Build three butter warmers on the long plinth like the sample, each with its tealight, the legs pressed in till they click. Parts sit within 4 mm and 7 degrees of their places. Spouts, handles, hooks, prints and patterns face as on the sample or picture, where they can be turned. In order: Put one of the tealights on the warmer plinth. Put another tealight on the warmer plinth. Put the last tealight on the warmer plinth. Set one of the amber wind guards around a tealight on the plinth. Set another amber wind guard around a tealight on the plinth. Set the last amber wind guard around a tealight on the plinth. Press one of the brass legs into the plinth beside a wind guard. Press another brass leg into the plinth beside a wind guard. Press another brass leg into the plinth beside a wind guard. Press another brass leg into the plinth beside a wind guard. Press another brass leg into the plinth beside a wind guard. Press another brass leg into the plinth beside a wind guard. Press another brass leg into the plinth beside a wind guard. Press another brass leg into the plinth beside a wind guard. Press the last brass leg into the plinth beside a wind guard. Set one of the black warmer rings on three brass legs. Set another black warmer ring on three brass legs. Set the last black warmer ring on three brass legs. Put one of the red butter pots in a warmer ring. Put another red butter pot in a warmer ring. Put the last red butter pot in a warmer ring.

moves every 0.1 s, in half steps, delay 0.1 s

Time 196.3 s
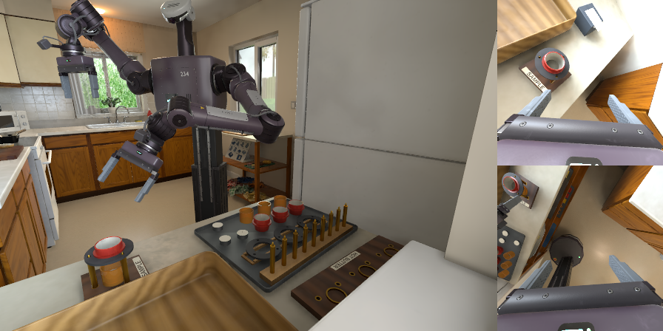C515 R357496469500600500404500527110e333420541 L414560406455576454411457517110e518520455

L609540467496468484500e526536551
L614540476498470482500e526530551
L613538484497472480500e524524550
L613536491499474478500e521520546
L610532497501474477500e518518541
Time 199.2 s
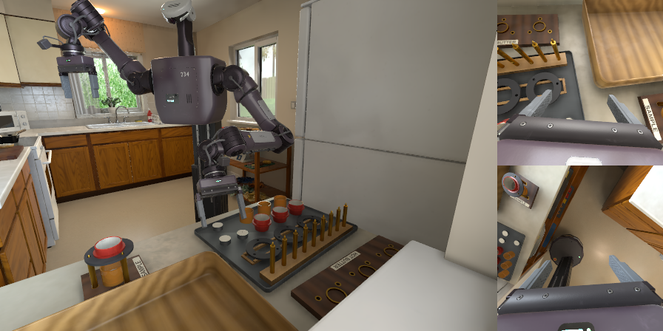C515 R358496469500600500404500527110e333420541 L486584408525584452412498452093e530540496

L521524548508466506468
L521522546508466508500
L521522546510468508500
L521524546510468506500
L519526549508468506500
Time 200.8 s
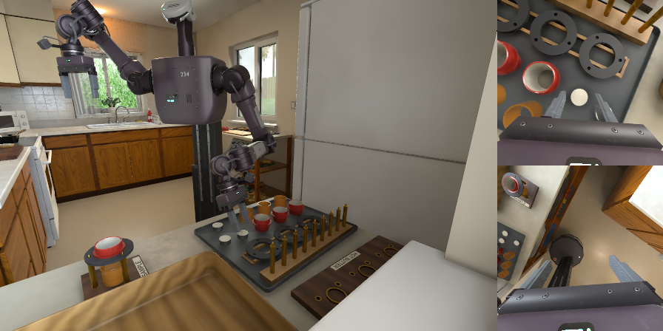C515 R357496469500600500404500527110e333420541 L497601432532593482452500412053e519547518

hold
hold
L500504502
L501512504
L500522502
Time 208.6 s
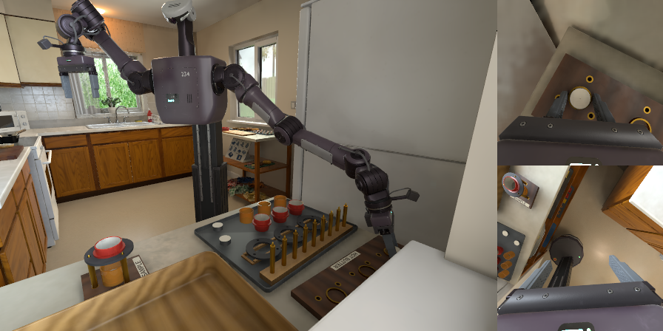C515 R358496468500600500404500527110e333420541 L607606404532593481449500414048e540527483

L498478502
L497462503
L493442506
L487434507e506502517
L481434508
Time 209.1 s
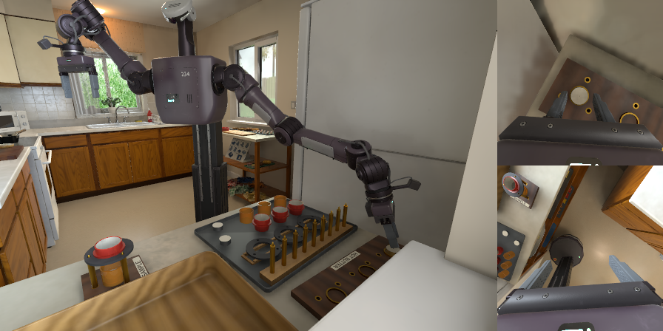C515 R358495468500600500404500527110e333420541 L605594404532593481449500414048e541528487

L474440510500502502500
L466448512
L460454513500502500505
L449460518
L439468522502502502500
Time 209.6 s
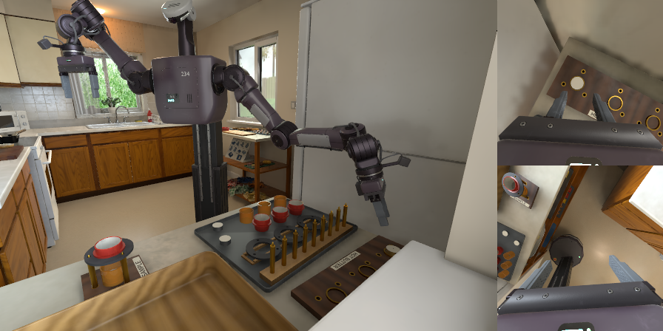C515 R358496468500600500404500527110e333420541 L597582407532593481448500415048e537532491

L431476522
L423484524500504502500
L414494528
L406502530500504502500
L400508531502506502500
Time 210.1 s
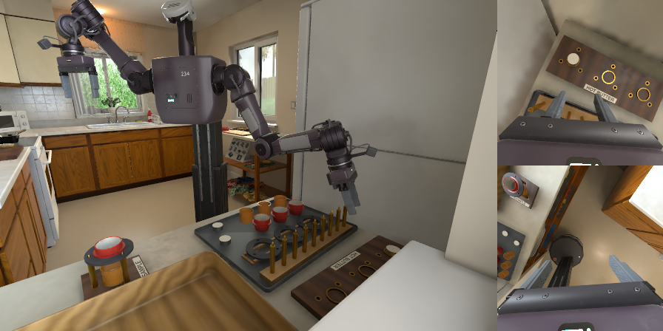C515 R358496468500600500404500527110e333420541 L574577415530593480445500416053e517546494

L398512531503506503500e421530514
L398516531501506504500e424524519
L398516530500506502500
L398516531502508502500
L398516531503508503500e447510557
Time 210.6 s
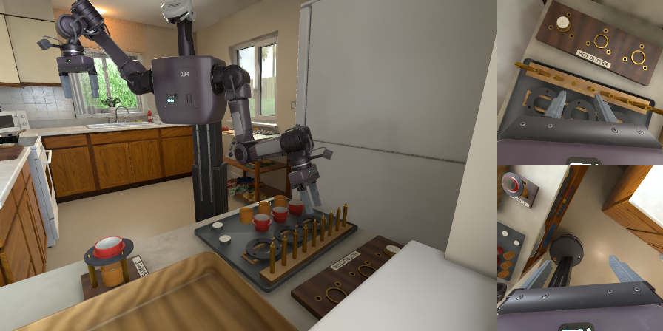C515 R358496468500600500404500527110e333420541 L546581423528594480440501420053e497552504

L398516531501506504500e461506562
L398516531501506504500
L400518531503506503500
L401518533502506502500
L401516533500506502500
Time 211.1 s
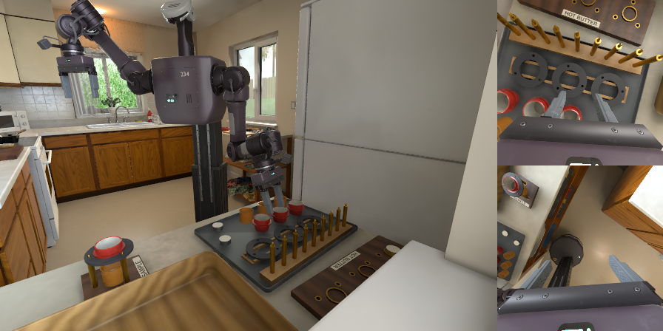C515 R357496469500600500404500527110e333420541 L521585431525595480436501423053e491553518

L400518531501506504500e515492540
L402518531501506504500e520492526
L402520531500506502500
L402524531502506502500
L408528529503506503500
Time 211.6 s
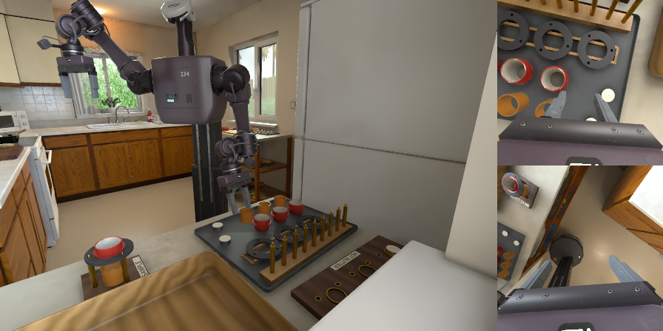C515 R357496469500600500404500527110e333420541 L491591441523595480432501427053e501550529

L418530527
L433532521500502502500e535500474
L452532515e531500466
L472532511500502502500e532496468
L489526505
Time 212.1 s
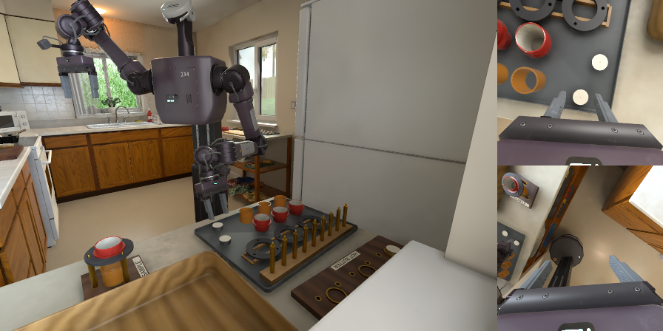C515 R357496469500600500404500527110e333420541 L474600446521596480430500429053e512549522

L498516502
hold
L502500502
hold
hold
hold
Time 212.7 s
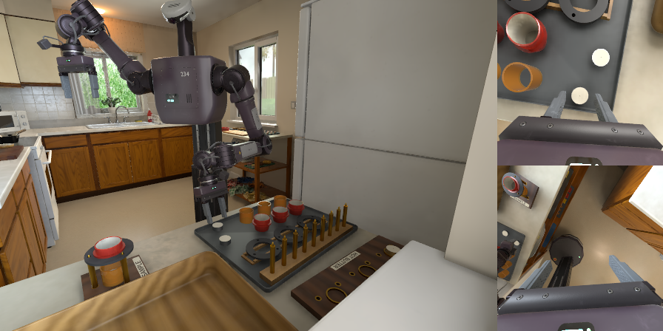C515 R357496469500600500404500527110e333420541 L474602446521596480430500429053e515548520

hold
L504500501
hold
L502500502
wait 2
L500506500
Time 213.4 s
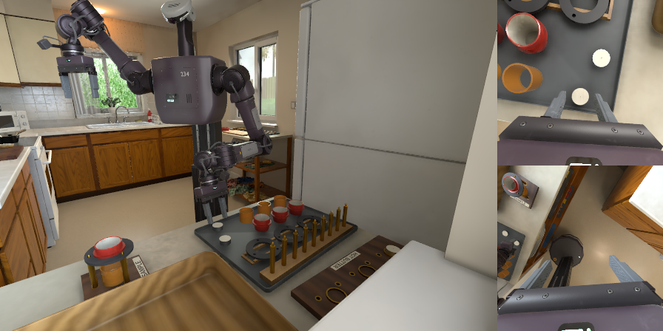C515 R357496469500600500404500527110e333420541 L474602446521596480430500429053e515548520

L500514500
L500522500
L502526502500500500482
L502522502
L500514502
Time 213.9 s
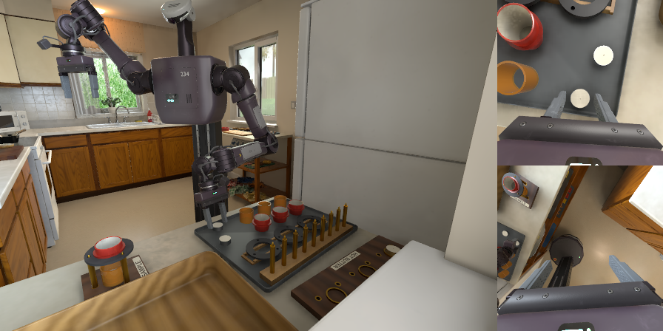C515 R357496468500600500404500527110e333420541 L474608446521596480430500429053e522546514

hold
hold
L502498502
L502500502500500500497
hold
hold
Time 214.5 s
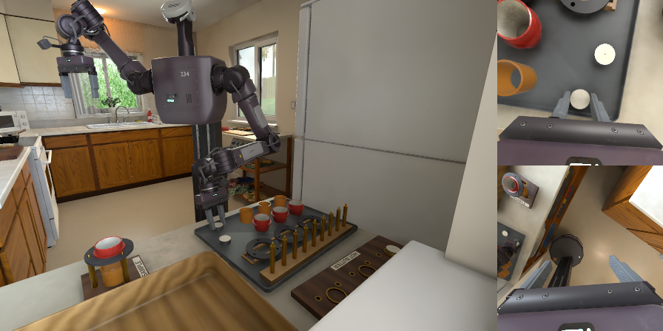C515 R357496469500600500404500527110e333420541 L474609446521596480430500429036e523545513

L500486500
L502472500
L508458498
L518448490
L533448482e425518540
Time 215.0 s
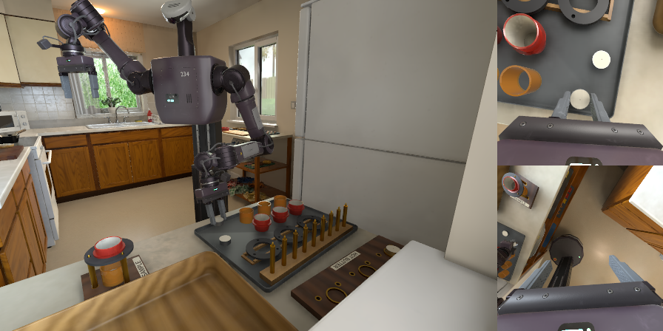C515 R357496469500600500404500527110e333420541 L475602445521596480430500429036e517548519

L548452475e426514527
L560458468e430512510
L569462462e435510492
L578464455500498498500e441510477
L584468454e450510460
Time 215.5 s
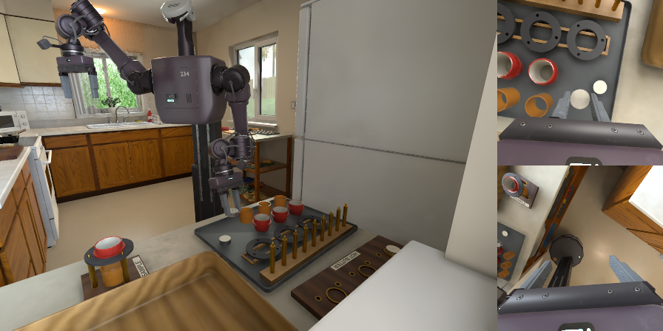C515 R357496469500600500404500527110e333420541 L491590436520596480430500429036e496551526

L589472451e463508445
L593474448e479506433
L592476446e496504427
L594478446498498498500e511500424
L594476446e525496422
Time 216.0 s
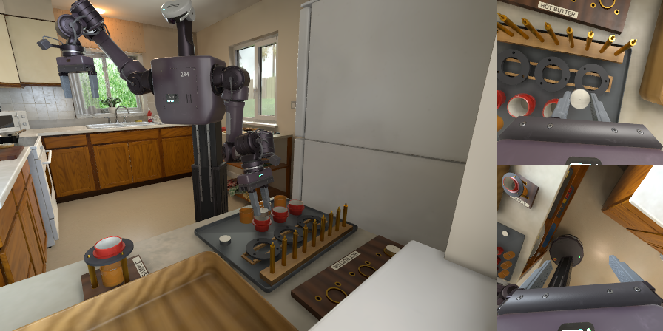C515 R357496469500600500404500527110e333421541 L518583420521596480431500428036e486553506

L594476446
L595476448
L595476448500498500500
L593478448
L589480449
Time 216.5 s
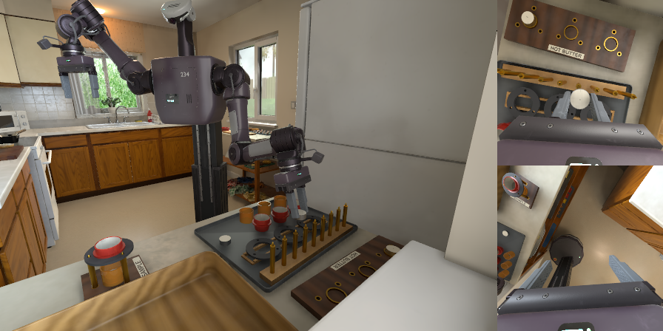C515 R358496468500600500404500527110e333421541 L543577405520596481431500427036e499549487

L585484452
L580488455
L575496458e585458476
L567506462e580456484
L560514466498498498500e573458487
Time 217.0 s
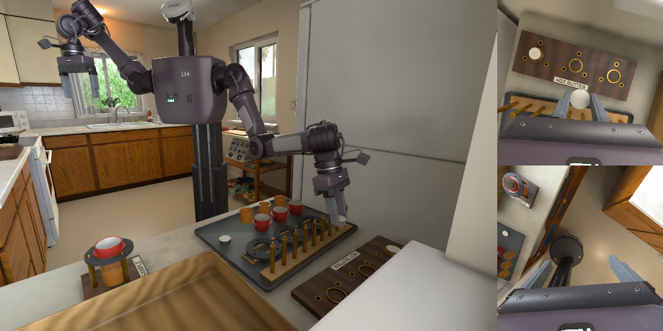C515 R358495468500600500404500527110e333420541 L565577392520596481431500427036e520539478

L554524469
L548532475
L539540481
L531550485
R497500505 L524560488
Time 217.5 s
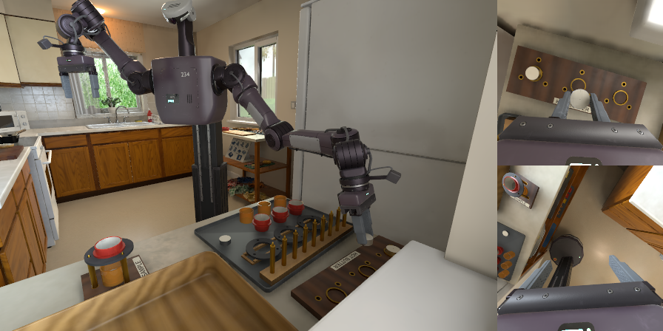C515 R358496468500600500404500527110e333421541 L577588385520596481432500427036e532529475

L517562494
L510560500
L504544501
L501526504
L499508504
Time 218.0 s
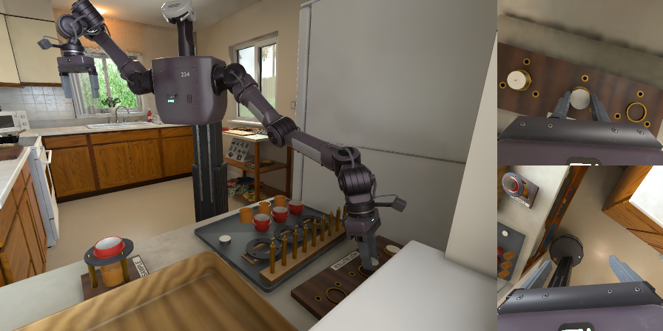C515 R358496469500600500404500527110e333421542 L580602384521596481432500427036e532527472

hold
L498498502
hold
hold
hold
hold
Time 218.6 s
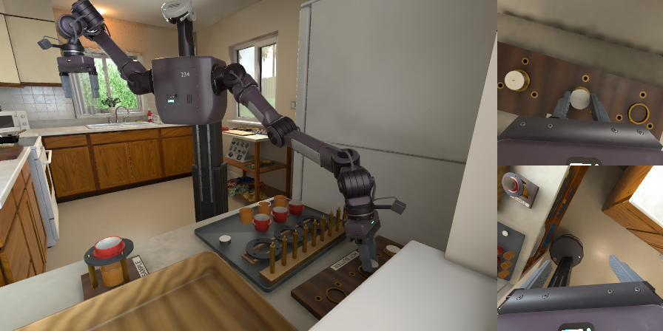C515 R358496469500600500404500527110e333421541 L580602384521596480432500427036e532527472

L497494503
L495494503
hold
hold
hold
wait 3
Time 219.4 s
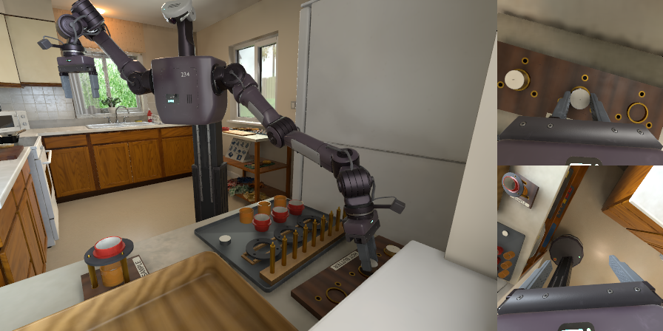C515 R358496469500600500404500527110e333421542 L579602384521596480432500427036e532527472

L497502505
L497508505
L497510505
L498510502
L498510502
L498506502
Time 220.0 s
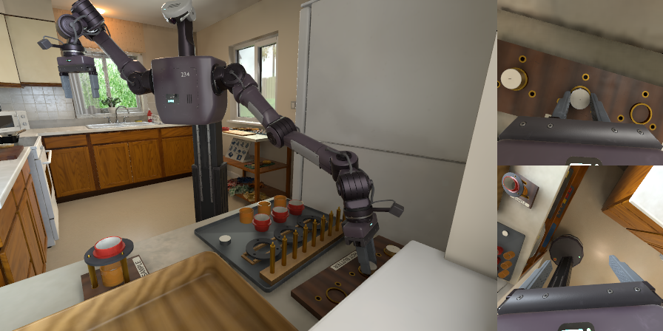C515 R358496469500600500404500527110e333421542 L579605384521596480432500427036e532527472

hold
L499498504
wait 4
L498498502500500500512
hold
hold
hold
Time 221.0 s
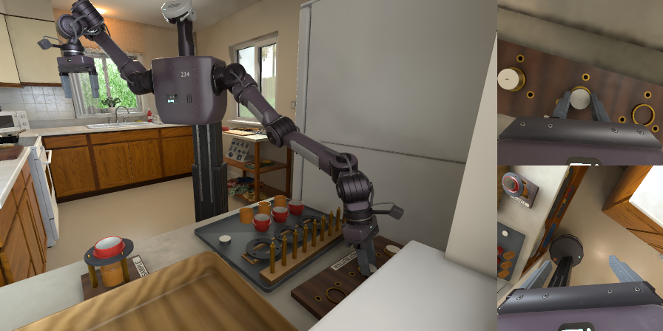C515 R358496469500600500404500527110e333421541 L579606384521596480432500427036e532527471

hold
hold
L497490503
L497480505
L495464505
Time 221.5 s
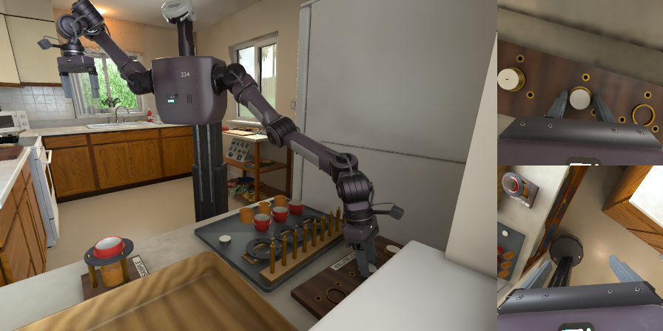C515 R358496469500600500404500527110e333421541 L579605384521596481432500427048e532527472

L491446504500502500500
L485438507500504500500
L478440511500506500500
L469446515500508500500
L459452518498512500500
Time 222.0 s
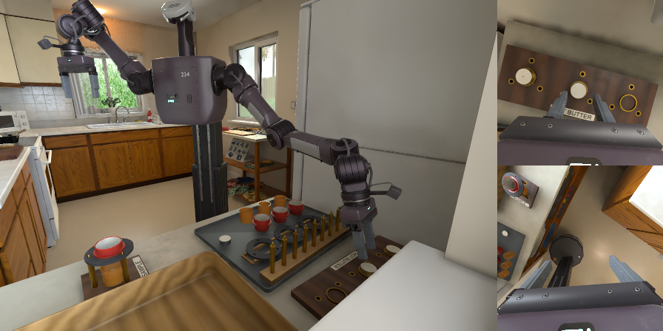C515 R358496469500600500404500527110e333421541 L575591386521596480429500429048e531531477

L467466516500510500500e492510510
L483484508e514488499
L496494501500502500500e530474495
Le532470497
Le532470497
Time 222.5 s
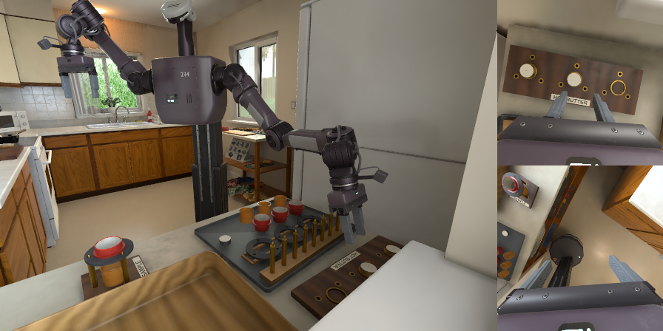C515 R358496469500600500404500527110e333420541 L570585387520595478425500434048e535529479

Le530468495
Le528468496
L497496503e528466496
Le527464494
Le523466495
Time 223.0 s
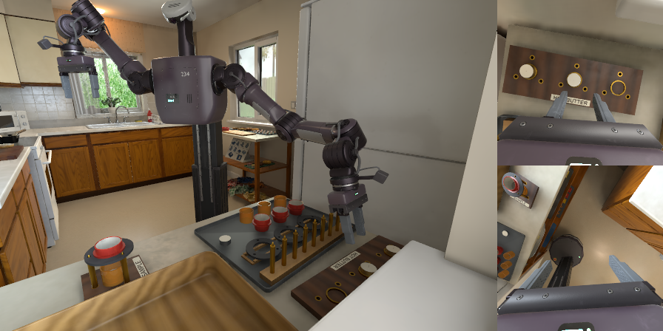C515 R358496469500600500404500527110e333421541 L570585388520595478425500434048e543520478

Le521466493
Le519466494
Le517466492
L495496503500502502505e517464492
L474486512498510500500e525464509
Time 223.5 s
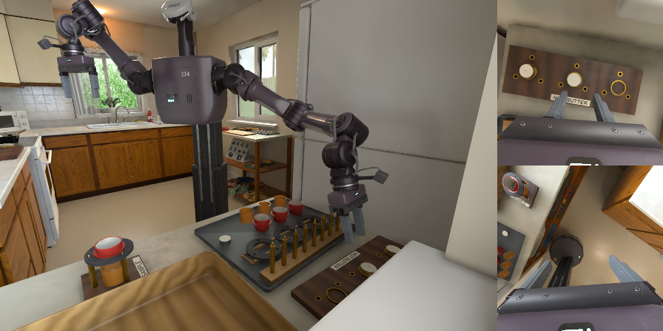C515 R358496469500600500404500527110e333421541 L570585388520596478425500434048e549510477

L446472525498518500500
L426472535498528500500
L420478535498532500500
L417484533498534500500
L419490533498536500500
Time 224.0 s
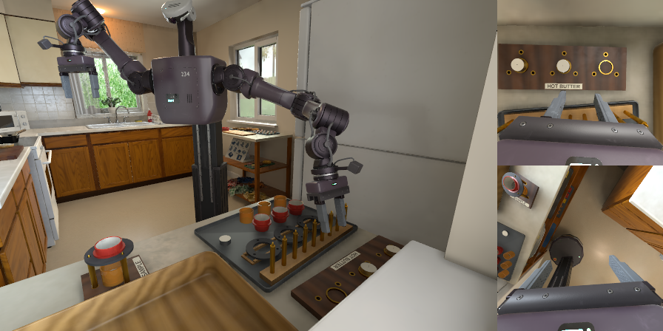C515 R358496469500600500404500527110e333421541 L553580394514595473412499452053e557503487

L421496532498538500500
L421498532498536500500
L423498532496536501500
L425498532496536501500
L426498533498536498500
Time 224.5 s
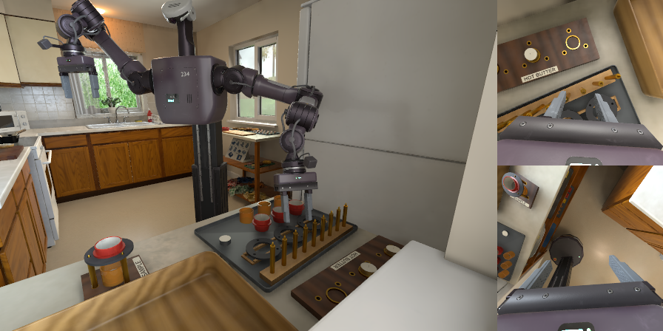C515 R358496469500600500404500527110e333420541 L534579402504594468402498482053e559499492

L424498534498536498500
L424502534498536500500e503496503
L422504534496536501500
L420504535496536501500
L420508537498536500500
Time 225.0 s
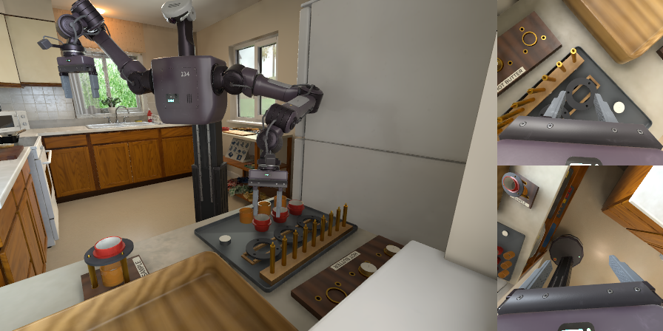C515 R358496469500600500404500527110e333420541 L513580410493594465401499517053e560498494

L422512534498534500500
L426518533498530500500
L433526532498524500500
L441532528498520500500
L450538524498516500500
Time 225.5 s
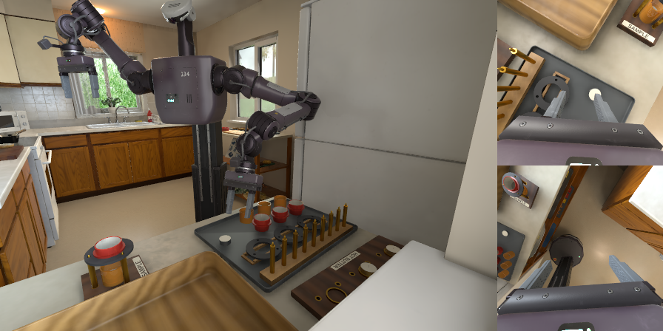C515 R358496469500600500404500527110e333420541 L490586420483593468412500547053e556508493

L461544519500512500500
L473548515500508500500
L484550510
L493540506500502500500
L497526503
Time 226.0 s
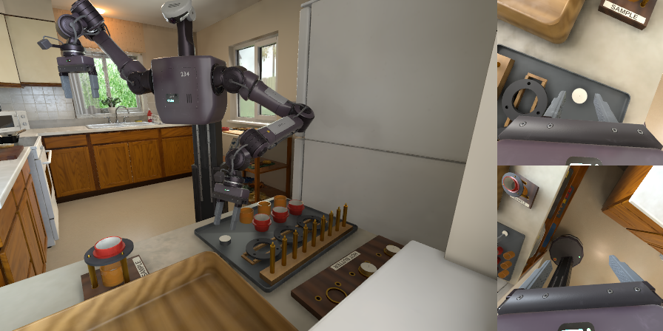C515 R358496469500600500404500527110e333420541 L482599424480593469416500555053e552518495

L498512502
hold
hold
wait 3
L502500502
hold
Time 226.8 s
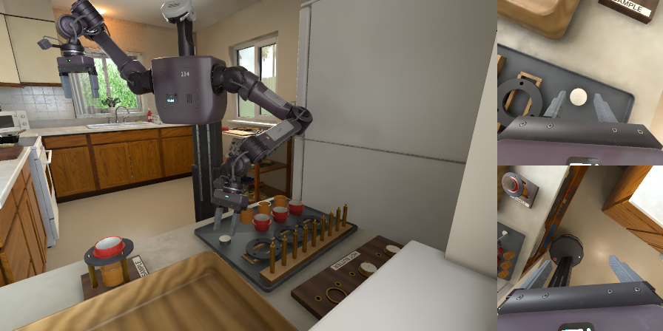C515 R358496469500600500404500527110e333420541 L481602424480593469416500555053e551518495

hold
hold
L500506502
L500512502
L498520502
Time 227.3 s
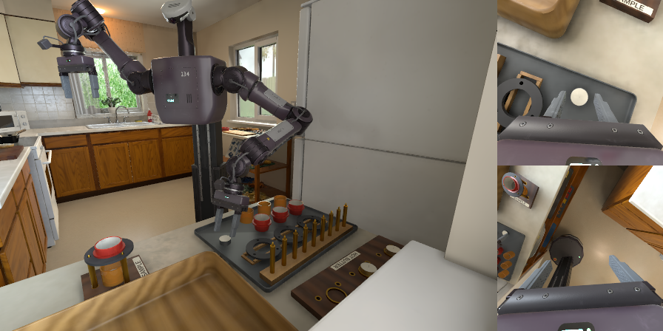C515 R358496469500600500404500527110e333420541 L482603424480593469416500555053e551519495

L498526500498500500482
L500522502
L500512502
L500506502
hold
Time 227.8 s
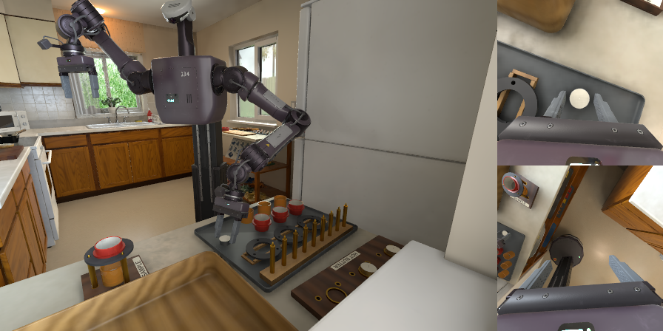C515 R358496469500600500404500527110e333420541 L482608424479593469416500555053e550521496

hold
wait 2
L500498502500500500497
hold
hold
L500486502
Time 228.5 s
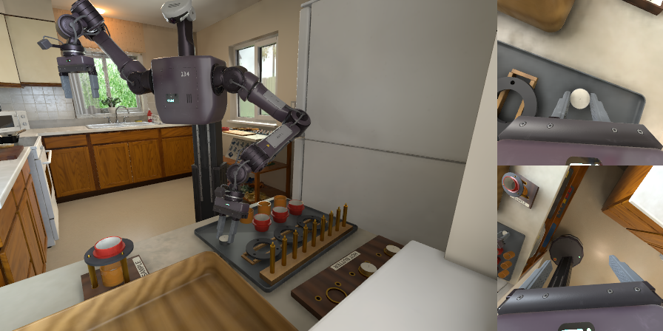C515 R358496469500600500404500527110e333420541 L482608424479593469416500555036e550521496

L500470500
L503454497500498500500
L507442496500496500500
L516438490500494500500
L523440482500492500500
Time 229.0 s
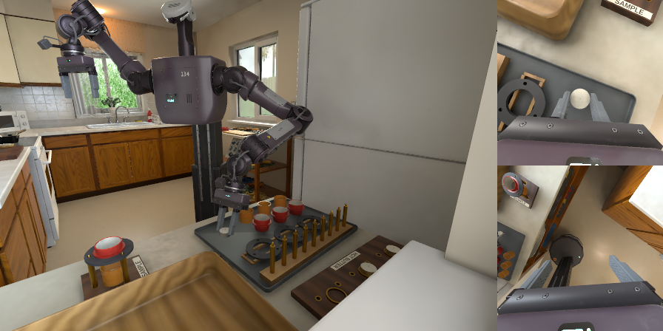C515 R358496469500600500404500527110e333420541 L483597423480593468415500553036e553515495

L531448474500490500500
L538454469500486500500
L545458463500482500500
L550462458500478500500
L557470452500472500500
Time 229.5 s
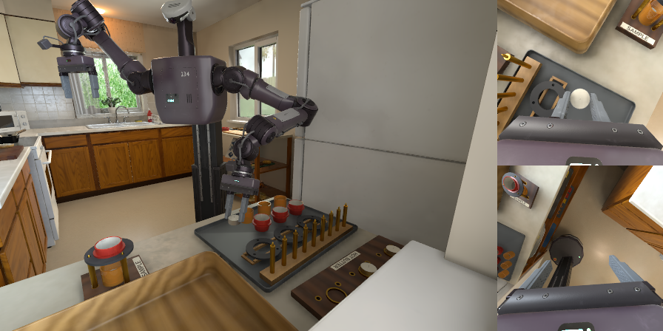C515 R358496469500600500404500527110e333420541 L493584414484593466409500541036e555509491

L560476449500468500500
L564480446500466500500
L566486448500464500500
L566490448500464498500
L564490448500464498500
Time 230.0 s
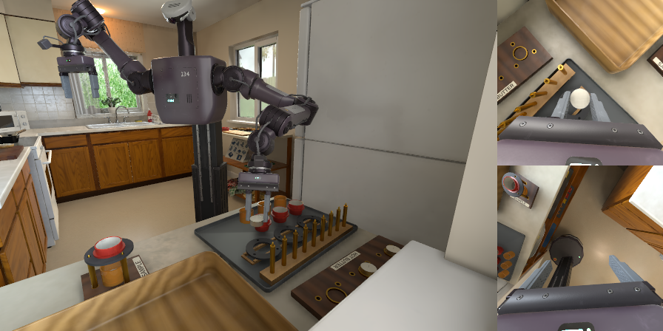C515 R358496469500600500404500527110e333420541 L511579398496593463401500510036e553510487

L564492448500462500500
L564494448500462500500
L564496448500464498500
L566498448500464498500
L563504451498466500500
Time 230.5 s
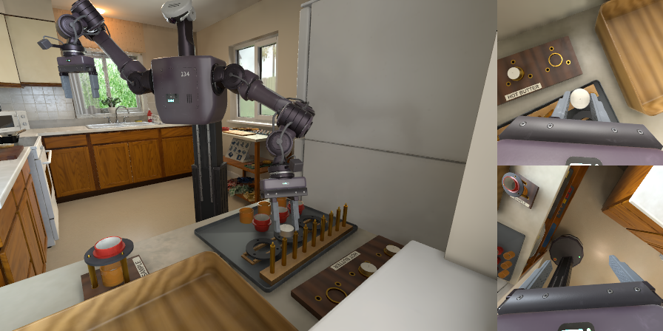C515 R358496469500600500404500527110e333421541 L529578383509593464403500475036e547514477

L559510454498470500500
L556516456500474498500
L548522460500476498500
L543530465498482498500
L538534471498486498500
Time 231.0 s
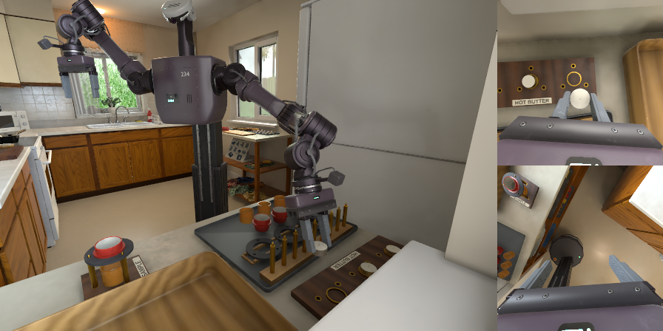C515 R358496469500600500404500527110e333421541 L544582371518593468412500452036e540515469

L530540479500488498500
L521546483500492498500
L514552489498496498500
L509552496
L504540499
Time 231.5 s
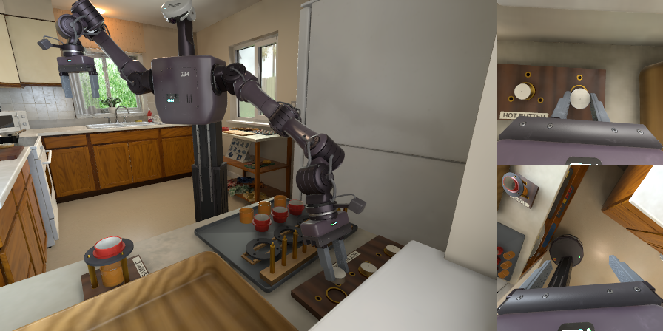C515 R358496469500600500404500527110e333421542 L552597364521593470418500443036e531516461

L500522502
L499508504
hold
hold
L498496502500498500500
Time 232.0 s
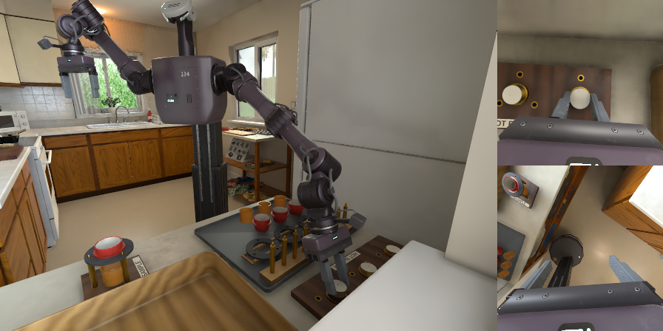C515 R358496469500600500404500527110e333421542 L552602364521593469418500443036e530517461

hold
hold
hold
hold
L497496505
L495496505
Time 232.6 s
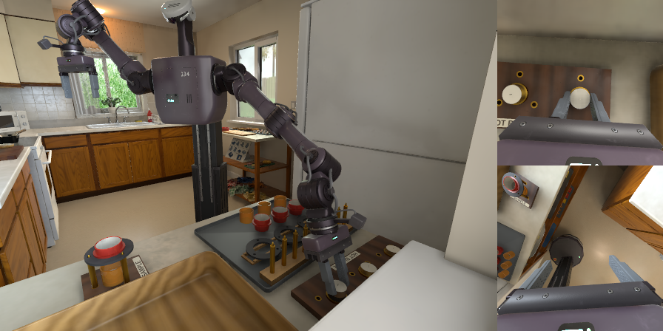C515 R358496469500600500404500527110e333421542 L552602364522593469418500443036e530517460

hold
hold
hold
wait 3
L499502504
L499508504
